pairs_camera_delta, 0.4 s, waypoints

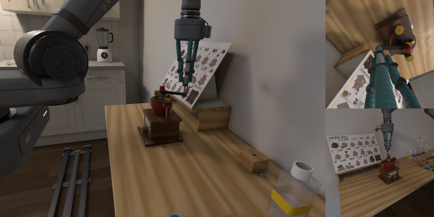R 85 -109 677, -2 93 36, -84 18 -51, 23. Base. Camera 381, 4 -93 -36

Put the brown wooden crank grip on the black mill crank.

position x=+0 y=+3 z=+1 rotation rx=+0.0 ry=-0.4 rz=+0.6 grip=-23 | base forward=+0 left=-1 turn_left=+0.0
